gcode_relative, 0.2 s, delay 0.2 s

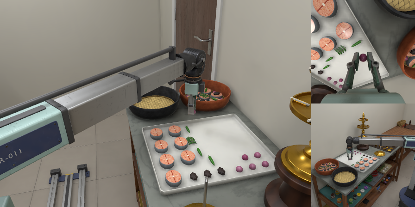R 560 -714 97, 0 0 -100, 87 -50 0, 22. Base. Camera -326 -384 647, 86 -17 -48, -21 -98 -3

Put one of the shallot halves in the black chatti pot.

G91 G1 X43.7 Y12.7 Z0.5 A0.0 B0.0 C0.0 S20.0
